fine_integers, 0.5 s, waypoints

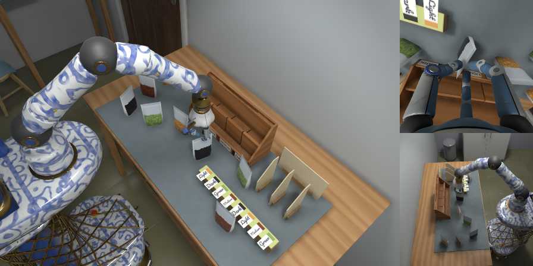R 530 -237 154, 1 0 -100, 31 95 0, 14, tips 0 -17 147, 12 7 146, -12 7 146. Base. Camera 51 -760 1078, 41 46 -79, 74 -67 0
52971,-23717,15353,4970,30940,51,1382,0,-1675,14663,1207,710,14582,-1200,718,14591,0,0,0

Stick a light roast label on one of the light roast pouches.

53867,-19337,18186,10659,29595,20,3052,0,-2359,14642,2011,1141,14667,-2005,1158,14671,-1,0,0
